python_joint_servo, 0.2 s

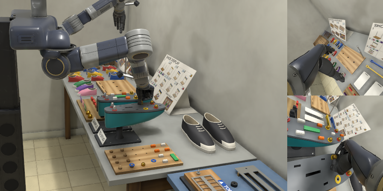R joints 20 105 -122 93 90 -19 21, 499 25 155, 3 4 -100, 56 83 5, 10, tips 17 29 107, 18 65 108, 6 43 74, -10 40 63, -21 39 58. L joints 56 100 -57 54 44 -104 53, 539 560 428, -1 0 -100, -34 -94 1, 96, tips 15 12 123, 21 -106 124, 4 -106 125, -13 -107 122, -28 -104 102. Torso joints 643. Base. Camera -42 -1451 753, 33 88 -33, 94 -33 6
right.servo_j([0.343, 1.833, -2.133, 1.615, 1.563, -0.335, 0.373])
right.gripper.move(0.010)
right.move_thumb(0.017, 0.029, 0.107)
right.move_index(0.018, 0.065, 0.108)
right.move_middle(0.006, 0.043, 0.074)
right.move_ring(-0.010, 0.040, 0.063)
right.move_little(-0.021, 0.039, 0.058)
left.servo_j([0.980, 1.748, -0.997, 0.946, 0.762, -1.810, 0.930])
left.gripper.move(0.096)
left.move_thumb(0.015, 0.012, 0.123)
left.move_index(0.021, -0.106, 0.124)
left.move_middle(0.004, -0.106, 0.125)
left.move_ring(-0.013, -0.107, 0.122)
left.move_little(-0.028, -0.104, 0.102)
torso.move(0.643)
base.move(0.000, 0.000, 0.000)

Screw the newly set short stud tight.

right.servo_j([0.430, 1.649, -1.919, 1.529, 1.793, -0.536, -0.195])
right.gripper.move(0.011)
right.move_ring(-0.010, 0.040, 0.064)
right.move_little(-0.021, 0.039, 0.059)
left.servo_j([0.977, 1.753, -0.997, 0.941, 0.762, -1.812, 0.928])
torso.move(0.641)
